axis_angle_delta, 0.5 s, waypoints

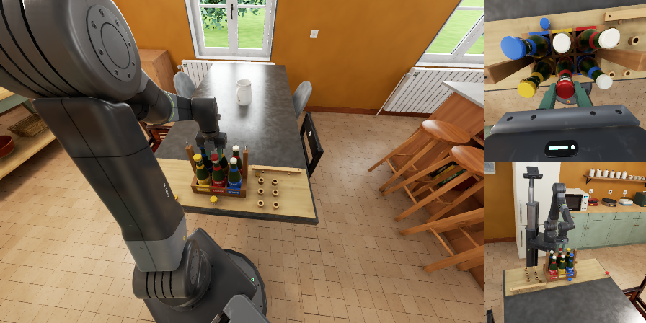R 283 -341 264, 0 0 -100, -82 -58 0, 34. Base. Head -49 48. Camera -118 -61 763, 44 -50 -74, -75 -66 0

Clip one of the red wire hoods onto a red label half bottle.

position: -0.1 0.1 -2.5; rotation: -0.69 -0.72 0.08 0.1; gripper: 2.2
base: 0.0 0.0 0.0
head: 0.1 -0.1
